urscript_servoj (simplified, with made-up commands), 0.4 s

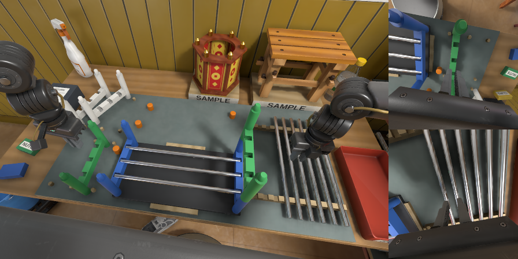R joints 90 41 -115 105 -66 -7 -28, 481 -306 116, 0 -1 -100, 2 -100 1, 20. L joints 107 67 -122 126 -76 -5 144, 377 433 199, 0 4 -100, 6 100 4, 9. Torso joints 851. Base. Head 9 54. Camera 122 11 717, 58 9 -81, 15 -99 0
right: servoj([1.5667, 0.7120, -2.0148, 1.8284, -1.1450, -0.1152, -0.4945])
right: rq_move(209)
left: servoj([1.8710, 1.1653, -2.1207, 2.2072, -1.3207, -0.0861, 2.5168])
left: rq_move(234)
set_torso([0.851])
set_base([0.000, 0.000, 0.0000])
set_head([0.1498, 0.9499])

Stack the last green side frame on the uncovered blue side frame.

right: servoj([1.5671, 0.7123, -2.0147, 1.8300, -1.1454, -0.1160, -0.4933])
left: servoj([1.8371, 1.1707, -2.1243, 2.1863, -1.3024, -0.1146, 2.6008])
left: rq_move(153)
